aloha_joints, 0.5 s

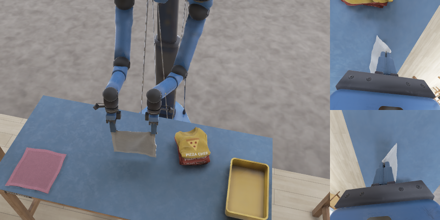R joints -8 36 74 0 -94 -91, 691 -128 275, 28 5 -96, -95 -16 -28, 4. L joints -15 33 82 -7 -99 -67, 658 92 280, 29 5 -96, 94 16 29, 3. Torso joints 799. Base. Camera 1656 352 1691, -63 -13 -77, -21 98 1
[-0.257, 0.568, 1.425, -0.126, -1.721, -1.177, 0.03, -0.139, 0.633, 1.296, 0.008, -1.643, -1.596, 0.05, 0.799, 0.000, 0.000, 0.000]

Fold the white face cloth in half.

[-0.381, 0.401, 1.671, -0.224, -1.801, -0.948, 0.01, -0.086, 0.498, 1.510, 0.080, -1.677, -1.783, 0.03, 0.799, 0.000, 0.000, 0.000]
